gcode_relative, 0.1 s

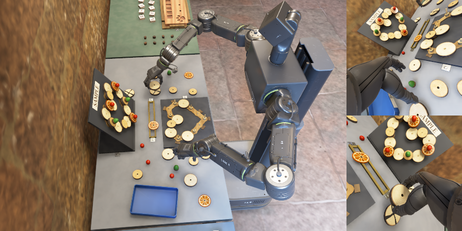R 560 -198 106, 1 0 -100, 95 31 1, 55, tips 13 6 104, 20 74 105, 5 74 105, -8 35 47, -18 34 43. L 439 241 105, 0 0 -100, -87 50 -1, 73, tips 13 4 105, 20 -82 105, 5 -82 106, -9 -34 55, -18 -33 50. Base. Camera 547 876 1259, -5 -60 -80, -100 8 1

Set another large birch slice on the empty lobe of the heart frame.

T1 G91 G1 X0.4 Y0.1 Z-0.3 A0.0 B0.0 C0.0 S40.3
T2 G91 G1 X0.4 Y0.0 Z-0.2
M100 (base) -16.3 2.8 0.0
